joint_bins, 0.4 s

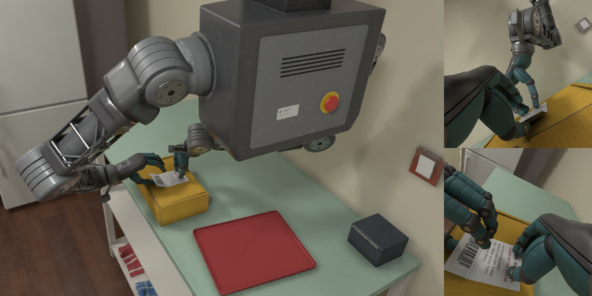R joints 17 11 -71 98 -18 -82 86, 385 63 92, 5 11 -99, 98 -20 2, 24, tips 15 27 124, 21 66 125, 4 65 124, -13 67 122. L joints 21 47 -62 73 -21 66 50, 382 144 106, 2 -77 -63, -1 63 -77, 36, tips 15 -21 123, 21 -72 126, 4 -72 125, -13 -72 122. Torso joints 664. Base. Camera -599 487 865, 73 -43 -53, -48 -87 5

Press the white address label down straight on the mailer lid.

128 129 128 129 128 128 128 5 129 143 123 128 121 126 128 124 126 128 128 128 128 138 131 122 129 141 126 126 128 129 128 128 128 128 128 128 128 128 128 128 128 128 128 128
